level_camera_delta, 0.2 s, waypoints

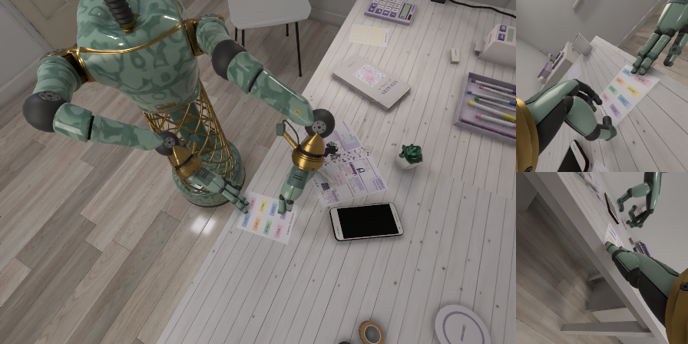R -135 620 224, 3 97 -22, 87 -14 -48, 25, tips 46 87 63, 23 121 80, 4 129 85. L 43 554 192, -1 100 -4, 41 4 91, 15, tips 14 -20 90, 14 -59 91, 5 -37 62. Camera 1346, -5 90 43, 100 5 0

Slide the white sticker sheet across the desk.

R499495503501499502497t500500500i501497504m502497503 L500500500500500500499t500500500i500500500m500500500
